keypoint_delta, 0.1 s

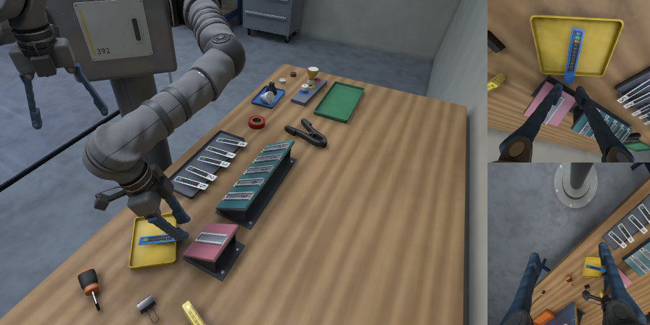R -391 376 570, 0 100 0, 92 0 39, 124. L -141 567 403, 34 94 4, -5 -3 100, 28. Camera 623, 0 67 74, 100 -1 0

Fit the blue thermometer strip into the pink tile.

L500503500
